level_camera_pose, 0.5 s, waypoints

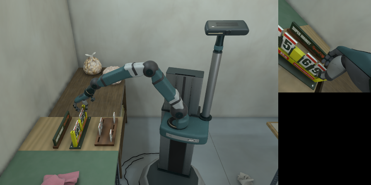R -398 837 1156, -3 100 7, -100 -4 3, 32, tips 15 23 125, 21 70 125, 4 70 125. Base. Camera 1803, -1 52 85, 100 1 0
R400709539497600507400496503032t500500500i500500500m500500500 B500500500

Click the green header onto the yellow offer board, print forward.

R393702533496600506400496503032i500501500m500501500
